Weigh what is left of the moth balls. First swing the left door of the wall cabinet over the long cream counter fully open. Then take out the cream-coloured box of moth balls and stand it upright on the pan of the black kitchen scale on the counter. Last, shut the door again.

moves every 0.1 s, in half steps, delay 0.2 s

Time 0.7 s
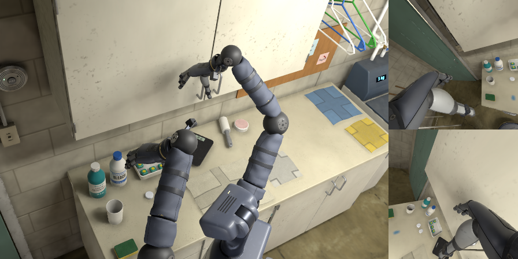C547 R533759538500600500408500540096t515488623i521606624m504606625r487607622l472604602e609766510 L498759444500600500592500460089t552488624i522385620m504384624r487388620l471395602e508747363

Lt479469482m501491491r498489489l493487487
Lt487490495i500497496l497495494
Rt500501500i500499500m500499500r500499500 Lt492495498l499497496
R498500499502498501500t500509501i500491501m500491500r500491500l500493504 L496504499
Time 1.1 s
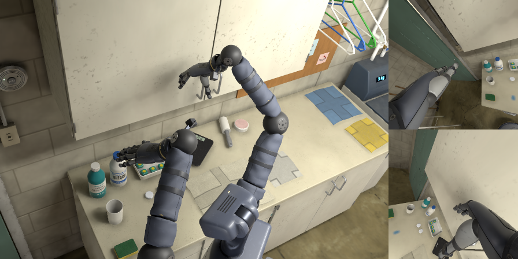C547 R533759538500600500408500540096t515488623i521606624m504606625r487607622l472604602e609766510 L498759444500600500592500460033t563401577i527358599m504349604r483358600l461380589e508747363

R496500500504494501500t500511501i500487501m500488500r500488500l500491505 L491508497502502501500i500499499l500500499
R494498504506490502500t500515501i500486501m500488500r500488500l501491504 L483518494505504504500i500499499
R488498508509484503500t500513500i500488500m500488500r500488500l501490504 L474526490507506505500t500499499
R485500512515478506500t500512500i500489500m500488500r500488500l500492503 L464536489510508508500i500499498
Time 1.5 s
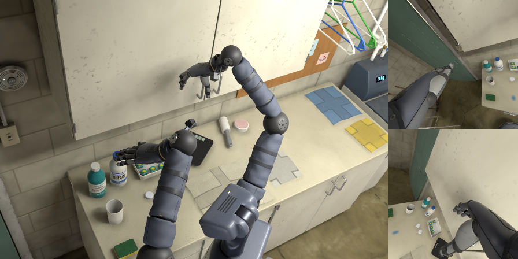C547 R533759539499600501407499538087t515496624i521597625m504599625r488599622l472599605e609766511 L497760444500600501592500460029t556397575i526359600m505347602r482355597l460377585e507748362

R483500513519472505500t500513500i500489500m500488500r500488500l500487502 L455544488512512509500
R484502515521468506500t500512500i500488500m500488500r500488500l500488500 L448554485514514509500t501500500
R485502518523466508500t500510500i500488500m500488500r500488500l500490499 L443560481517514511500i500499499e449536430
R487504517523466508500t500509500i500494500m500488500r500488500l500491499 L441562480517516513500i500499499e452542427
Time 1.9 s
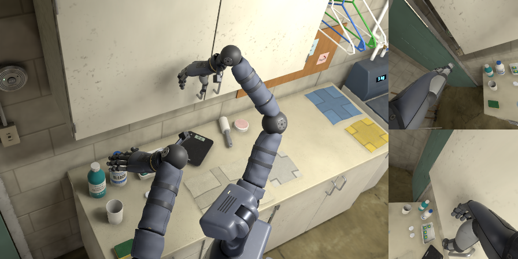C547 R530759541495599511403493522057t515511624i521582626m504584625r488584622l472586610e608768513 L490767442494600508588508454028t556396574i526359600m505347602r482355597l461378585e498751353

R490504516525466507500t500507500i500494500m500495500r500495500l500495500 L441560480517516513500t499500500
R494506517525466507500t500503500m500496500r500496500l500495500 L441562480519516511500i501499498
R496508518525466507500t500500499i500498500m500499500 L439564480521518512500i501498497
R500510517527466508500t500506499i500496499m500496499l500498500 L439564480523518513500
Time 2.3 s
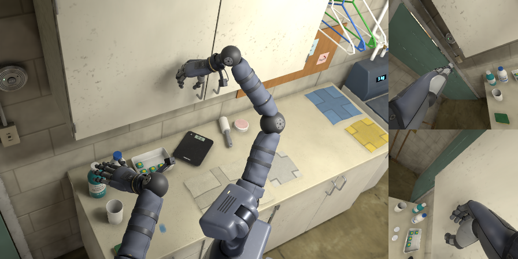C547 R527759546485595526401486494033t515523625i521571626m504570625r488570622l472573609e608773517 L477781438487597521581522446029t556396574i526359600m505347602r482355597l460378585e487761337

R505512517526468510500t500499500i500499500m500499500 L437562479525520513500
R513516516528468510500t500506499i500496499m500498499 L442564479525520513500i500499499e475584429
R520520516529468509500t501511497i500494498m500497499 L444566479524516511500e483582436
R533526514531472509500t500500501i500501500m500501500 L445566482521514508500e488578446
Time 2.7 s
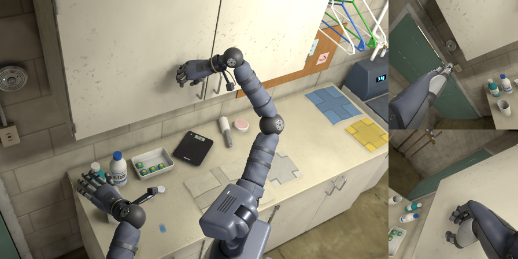C547 R526761550471587539407484466025t515527624i521567625m504567625r488568622l472571609e610780521 L463795435482590540570540441029t556396574i527357597m505347602r482355597l460378585e478777322

R548534514533474510500 L444568484519512507500
R562542512534478511500m500502501 L445568486517510506500
R575548511534482512500t500497500 L445570486515508506500
R575550515534484512500 L444568484515508506500
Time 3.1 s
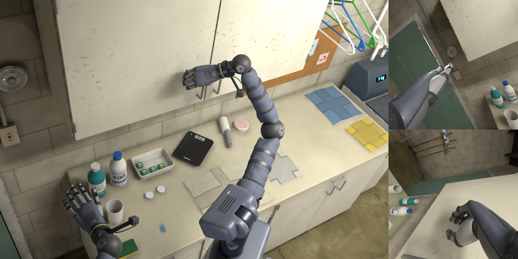C547 R532767554454574550419488443023t515529624i521566625m504567625r488568622l472571609e615794527 L450809431481581556559554441030t556396574i527356597m505347602r482355597l460378585e475795309

R566552524534486511500 L444570484516508504500
R535540532525490507500 L445566486514508503500
R496522539514494503500 L449562488511506504500
R475508538 L455552488509504503500
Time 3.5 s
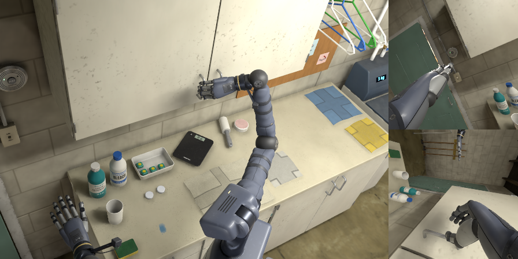C547 R548777558441553560428497431027t515526624i521567625m504568625r488568622l472571609e614822532 L439824428482573566553563444030t556396574i527356597m505347602r482355597l460378585e474810304

R472502530m500499500r500499500l500499500 L466544489508504501500
R479500522500500500500t500505500i500496500m500495500r500495500l500495500 L477530494506504500500
R486500516r500495500 L487520495504502501500
R491500512i500495500m500495500r500495500l500495500 L492510497
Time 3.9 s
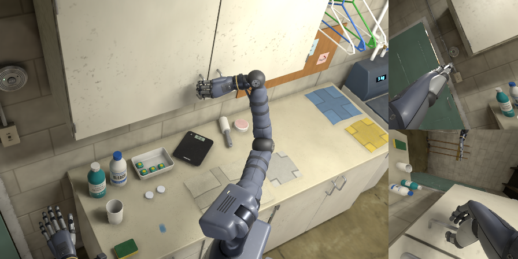C547 R544780566438549562430501429027t515526624i521567625m504568625r488568622l472570609e614823533 L429836426484568572549568446030t556396574i527356597m505347602r482355597l460378585e474819302

Rt500504500i500495500m500495500r500495500l500495500
Ri500495500m500495500r500495500l500495500
Rt500503500i500495500m500495500r500494500l500495500
Rt500504500i500495500m500495500r500494500l500495500
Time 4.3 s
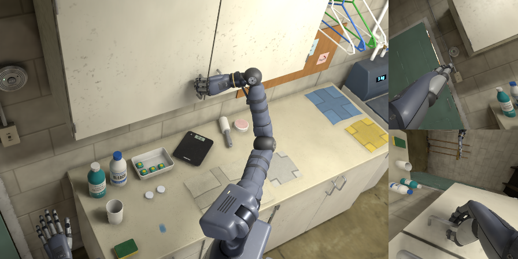C547 R542780569438548562430500429016t515531624i521562625m504562625r488562622l472564609e614821532 L427839425484567573548570447030t556396574i527356597m505347602r482355597l460378585e474822302

Rt500504500i500495500m500495500r500494500l500495500
Rt500504500i500495500m500495500r500494500l500495500
Rt500504500i500495500m500495500l501495500
R501500496t500504500i500496500
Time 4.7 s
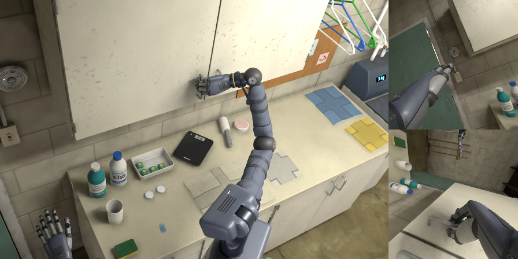C547 R542780568438548562430500429005t515535624i521556626m504555626r487555622l472558609e614822532 L427839425484567573548570447030t556396574i527356597m505347602r482355597l460378585e474822302

R503500491t500504500
R508500484500498500500t500501499r500497500l500496500
R511500476t502519492i499489495m500495497r500496500
R514498467502498501500t505534483i498481491m501491495l500497500
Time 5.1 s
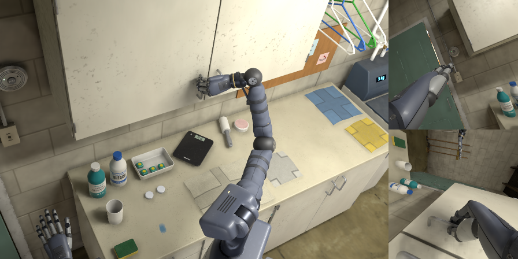C547 R542780568438548562430500429000t515538625i521553626m504550626r488550622l473553609e614822532 L427839425484567573548570447030t556396574i527356597m505347602r482355597l460378585e474822302

R519496454501496503500t508543475i498477488m501490494
R524496434501496503500t507539477l501498499 L501498496502500501500
R527498420502494501500t506534480i497477488l501497499
R526498412502494501500i498476487
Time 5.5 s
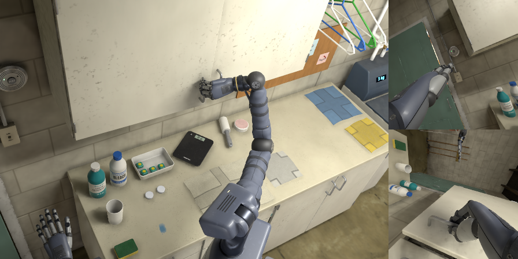C547 R545780562436547561431500427000t515543623i521551625m505547623r488546622l472550609e613826533 L427839426484567573548570447030t556396574i527356597m505347602r482355597l460378585e474822302

R525498405501494503500l500498499
R524500400501492503500t505534479
R522500399502492501500i498477488m500492495l499500500
R518500400502492501500
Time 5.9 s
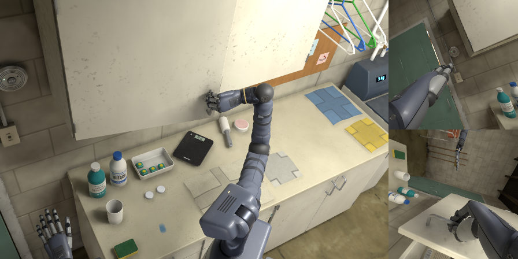C547 R551780544433545559434500425000t516544622i521551625m505547623r488546622l473547609e610831533 L427839425484566573548570447030t556396574i527356597m505347602r482355597l460378585e474823303

R514500399501492503500t505531482i498477489m500492496
R510500399501492503500t503515493i499488495m502498499
R506500402501492503500t500498501i500499500m501502501
R503500410501492503500t500497501i500500499m501504501r500502500l500501500
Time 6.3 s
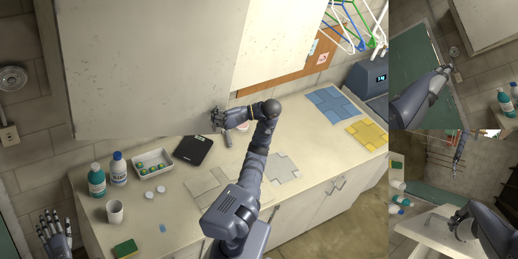C547 R555780521429543556438500421000t515547621i521553626m503545622r488546622l472547608e610831533 L427839425484566573548570447030t556396574i527356597m505347602r482355597l460378585e474823303

R501500422501492503500t499496500i500501499m500505501r500504500l500503500
R500502442t499495500i500502499m500506500r500505500l499505500
R499500461500496500500t499488501i500508499m500513502r500513500l499515501
R499500480t499488502i500509499m500510501r500511500l499512501
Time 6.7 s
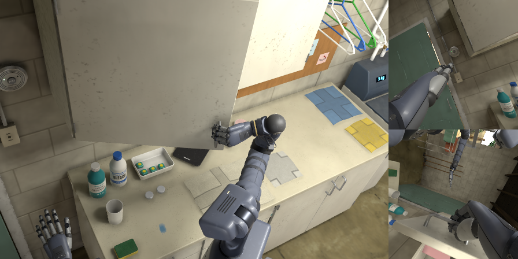C547 R555780502425541553442500418000t516545622i521555626m504547623r488548622l473548608e613826533 L427839425484566573548570447030t556396574i527356597m505347602r482355597l460378585e474823303

R498500493t500491502m500510502l500511500 L500500500
Rt500495501i500502500m500506501r500506500l501506500
Rt500497501
hold
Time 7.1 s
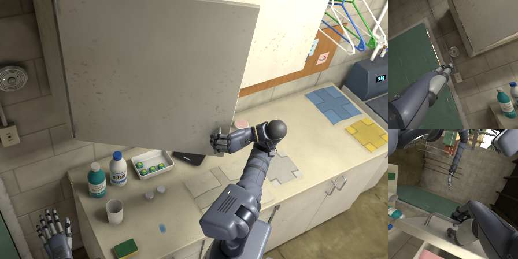C547 R555780496425541552443500418013t515533623i521564625m504559624r488560622l472562609e614823532 L427839425484566573548570447030t556396574i527356597m505347602r482355597l460378585e474823303

R506500496t500498501m500501500
R517500489
R535498485499498502500
R556494482496494505500
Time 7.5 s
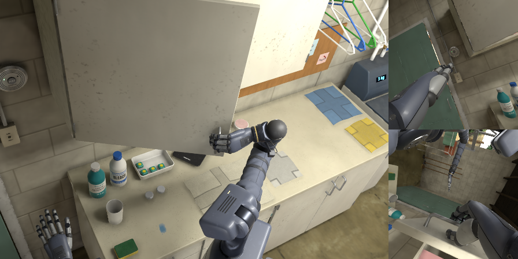C547 R555780496425541552444500417018t515530624i521564625m504563625r488564622l473566609e614823532 L427839425484566573548570447030t556396574i527356597m505347602r482355597l460378585e474823302

R568484506488486510500
R571474543477474517500e471548509
R560472573471466521500e463556508
R543474586468464522500
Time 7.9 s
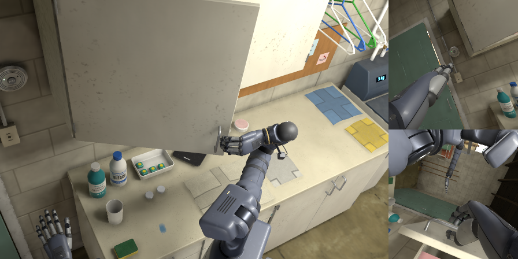C547 R566778493420539546448494415019t515530625i521564625m504564625r487564622l473566609e613825533 L427839425484566573548570448030t556396574i527356597m505347602r482355597l460378585e474823302

R518482583468464518500
R493492572467462514500
R464504557468462507500
R440516548467460503500
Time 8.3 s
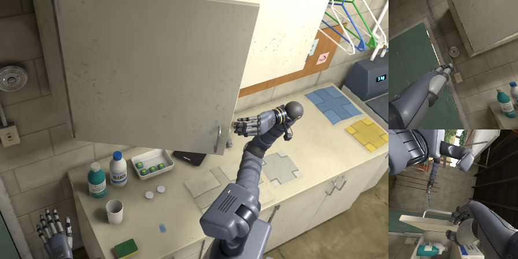C547 R575772509406532513476467409019t515530625i521564625m504564625r487564622l473566609e605836534 L427839426484566573548570447030t556396574i527356597m505347602r482355597l460378585e474823302

R422524539468460499500
R407532532470462495500
R399532518472464494500e463542491
R399528503476468495500e463536491
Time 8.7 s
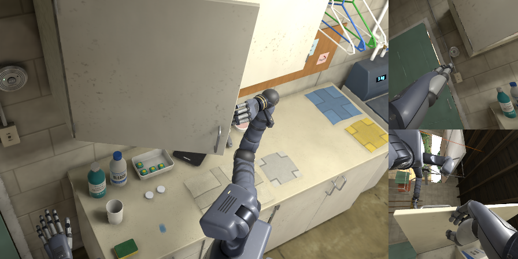C547 R564775518407529476504445417019t515530625i521564625m504564625r487564622l473566609e596847533 L427839425484566573548570447030t556396574i527356597m505347602r482355597l460378585e474823302

R409522488482476498500
R424512474490486498500e446524491
R437508456498494499500e446518491
R446506438503496497500
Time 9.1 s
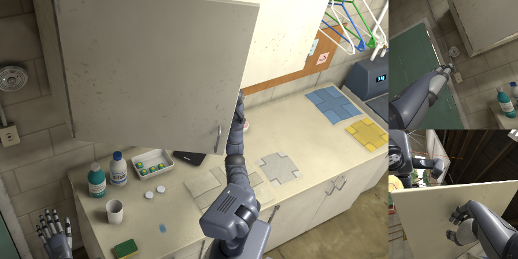C547 R542782519417525450520430431019t515530625i521564625m504564625r487564622l473566609e587855531 L427839425484566573548570447030t556396574i527356597m505347602r482355597l460378585e474823302

R444508420508496496500
R435510406510496495500i500502501
R425510402509494493500i500502501e470494500
R417512408509494493500i500502501e468488501
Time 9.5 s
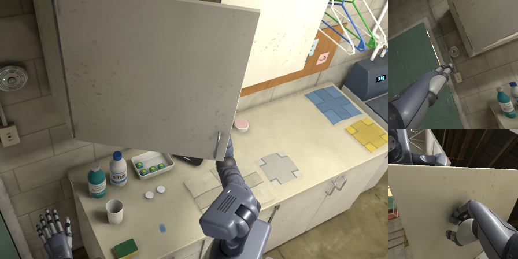C547 R529783506420528446522431432018t515530625i521562625m504564625r487564622l473566609e578858529 L427839426484566573548570447030t556396574i527356597m505347602r482355597l460378585e474823303

R414512415507494492500i500502501
R413512423506496489500
R411512429507496488500
R407512434505496487500i500501500
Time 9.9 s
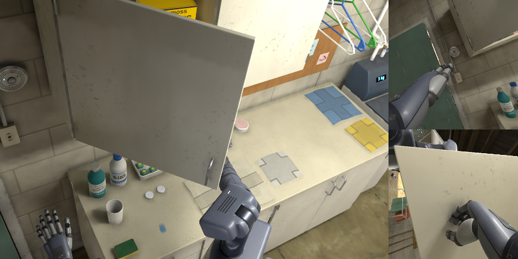C547 R512786485425536445521434428019t515530625i521563626m504564625r487564622l473566609e569855529 L427839425484566573548570447030t556396574i527356597m505347602r482355597l460378585e474823302

R403514439504496484500
R401516444504496482500
R401514451503496480500i500500499
R401516455502498477500
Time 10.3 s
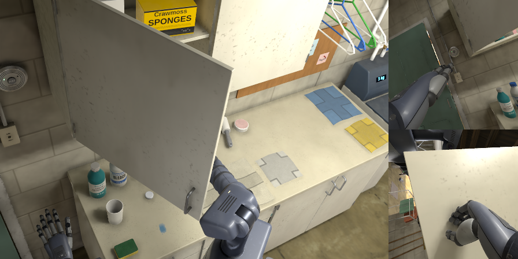C547 R492790471432547444517435426019t515530625i521564626m504563625r487564622l473566609e554849527 L427839425484566573548570447030t556396574i527356597m505347602r482355597l460378585e474823303

R402516460503502475500i500499500
R405516463501504473500
R414514466501504473500r500501500e450460473
R428514471501506473500
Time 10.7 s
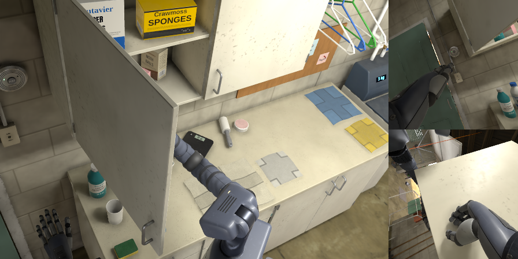C547 R471794460442559444507435424019t515530625i521564625m504563625r488563621l473566609e538843520 L427839425484566573548570447030t556396574i527356597m505347602r482355597l460378585e474823302

R444510479502506477500
R459506485502506484500
R470504489500506487500
R480502491499504491500
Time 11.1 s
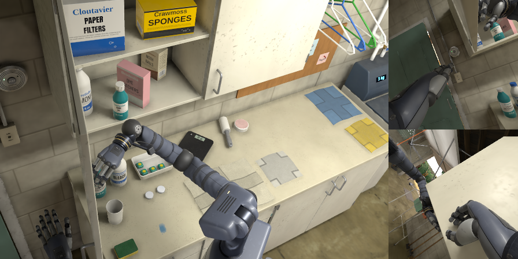C547 R455798454454571446492436423019t515530625i521564626m504563625r488564621l473566609e528834514 L427839425484566573548570447030t556396574i527356597m505347602r482355597l460378585e474823302

R488502493500502496500
hold
hold
hold
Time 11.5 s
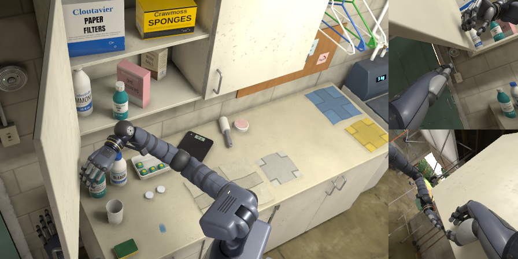C547 R450798452458574448485437424019t515530625i521564626m504563625r488564621l473566609e525832511 L427839425484566573548570447030t556396574i527356597m505347602r482355597l460378585e474823302

hold
R501498503
R505494510499504502500t500492500i500509500m500509500r500509500l500509500
R513490522499510504500t500483500i500517500m500516501r500512500l500513500
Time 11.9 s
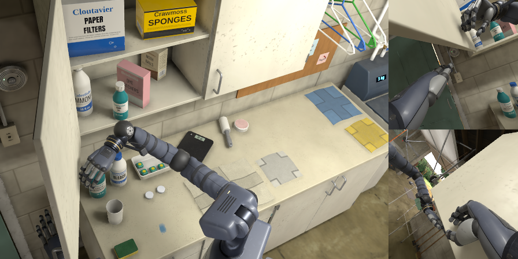C547 R450798452458574448485437424019t515530625i521564626m504563625r488564621l473566609e525832511 L427839425484566573548570447030t556396574i527356597m505347602r482355597l460378585e474823303

R524482539495518507500t500476500i500524500m500518501r500518501l500521500
R533472555494526511500t500473500i500526500m500521501r500522501l500521497
R544464572493534514500t500478500i500522500m500523500r500521500l500519495
R552458585492540516500t500485499m500519499r500517499e587506560
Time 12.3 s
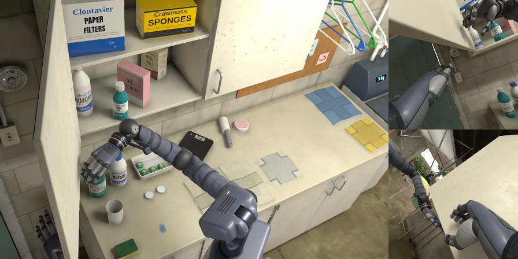C547 R452796456452572450481436426049t515515625i521580626m504578626r488577622l473580610e529833515 L426839425484566573548570447030t556396574i527356597m505347602r482355597l460378585e474823302

R555458588489542517500i500505499r500511499l500507497
R557460587489544519500l499505498
R558462585489544519500
R558462585487544517500
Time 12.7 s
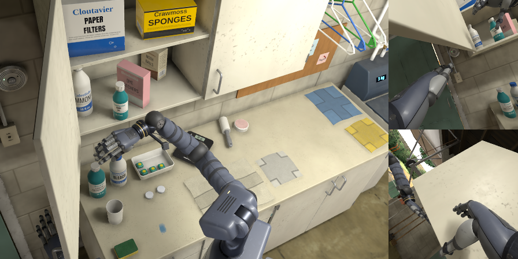C547 R461787475431562463469428438095t515492624i521602625m504601626r488600622l473599605e547835528 L427839425484566573548570447030t556396574i527356597m505347602r482355597l460378585e474823302

R558462585487546517500
R561464584487546519500
R563468583484544520500
R564468581484544520500
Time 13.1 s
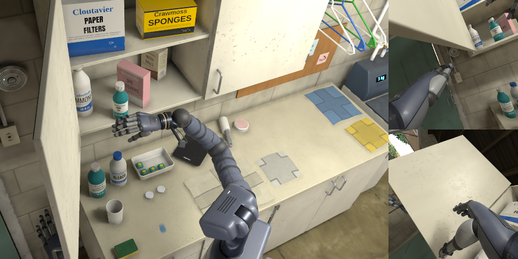C547 R473778495414549485461418457096t515491624i521602625m504602625r488602622l472600605e569835535 L427839425484566573548570447030t556396574i527356597m505347602r482355597l460378585e474823302

R566470582485544518500
R566472580483544517500
R567474578482544519500e557510491
R568476581482544519500e522532491
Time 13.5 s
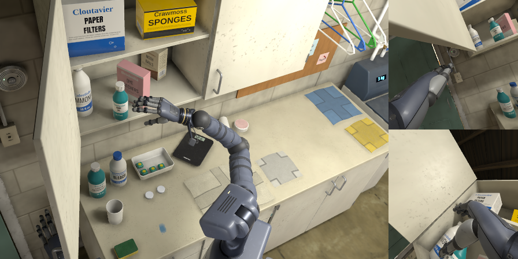C547 R487771514407535511463409481096t515491624i521602625m504602625r488602622l472600605e591833537 L427839425484566573548570447030t556396574i527356597m505347602r482355597l460378585e474823302

R570478581480544518500e494548493
R572482582478542520500e481546493
R575484581478542520500
R577486580478542520500
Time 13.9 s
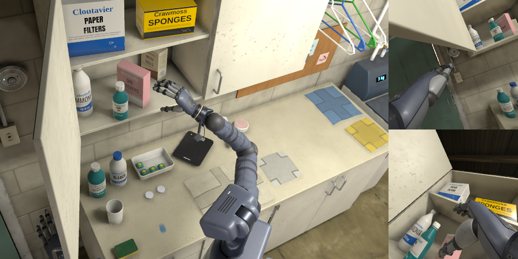C547 R503764532411525537475403503096t515491624i521602625m504602625r488602622l472600605e598839535 L427839425484566573548570447030t556396574i527356597m505347602r482355597l460378585e474823302

R580488577478540520500
R580492572478538520500
R568496564479534518500
R555498552483528513500
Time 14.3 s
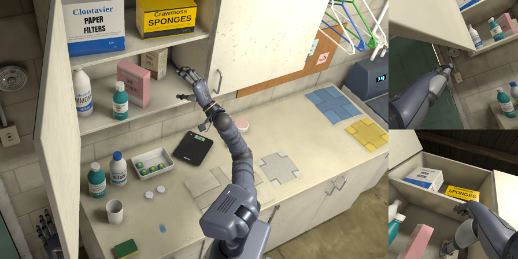C547 R520760550422519559494403524096t515491624i521602625m504602625r488602622l472600605e594846534 L427839425484566573548570447030t556396574i527356597m505347602r482355597l460378585e474823302

R539500538486518508500
R525500524492512505500
R513500511
hold
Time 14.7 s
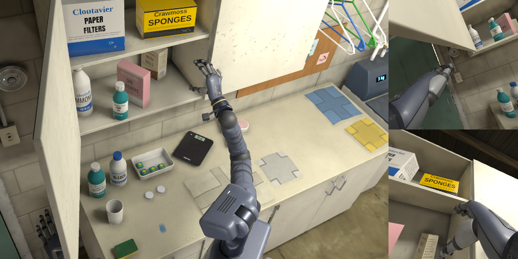C547 R533759561433520572510407535096t515491624i521602625m504602625r488602622l472600605e593847534 L427839425484566573548570447030t556396574i527356597m505347602r482355597l460378585e474823302

hold
hold
R490502503496502505500
R482504504490502511500
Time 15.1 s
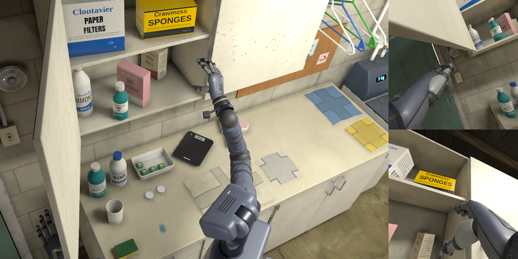C547 R535759563435520573512408536096t515491624i521602625m504602625r488602622l472600605e593847534 L427839425484566573548570447030t556396574i527356597m505347602r482355597l460378585e474823302

R469508508483504517500e485486505
R457512512478506524500e470486506
R445518522471506532500e443494505
R436522534467504539500e418506497
